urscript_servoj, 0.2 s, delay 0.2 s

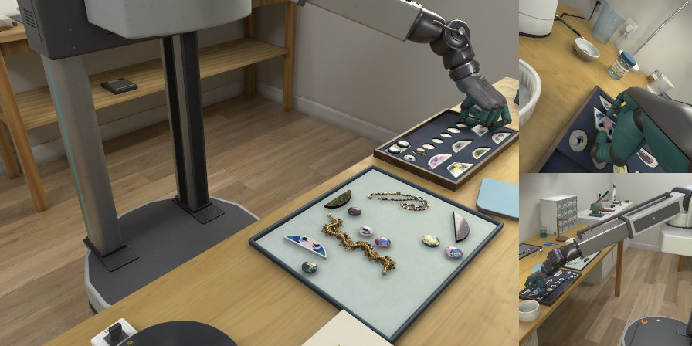R joints -43 70 221 -36 -45 62, 646 473 763, 3 1 -100, 100 2 3, 10, tips 18 26 104, 18 69 106, 7 32 71, -8 28 65, -17 31 57. Torso joints 697. Base. Camera 989 -553 1234, -63 57 -53, 67 74 0
servoj([-0.7565, 1.2269, 0.221, -0.6229, -0.7909, 1.0839])
rq_move(228)
set_thumb([0.018, 0.026, 0.104])
set_index([0.018, 0.069, 0.106])
set_middle([0.007, 0.032, 0.071])
set_ring([-0.008, 0.028, 0.065])
set_little([-0.017, 0.031, 0.057])
set_torso([0.697])
set_base([0.000, 0.000, 0.0000])

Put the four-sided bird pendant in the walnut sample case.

servoj([-0.7544, 1.2274, 0.223, -0.6216, -0.7902, 1.0812])
rq_move(221)
set_thumb([0.017, 0.025, 0.104])
set_index([0.017, 0.070, 0.106])
set_middle([0.006, 0.036, 0.084])
set_ring([-0.008, 0.030, 0.073])
set_little([-0.017, 0.031, 0.065])
set_base([0.000, 0.000, -0.0001])
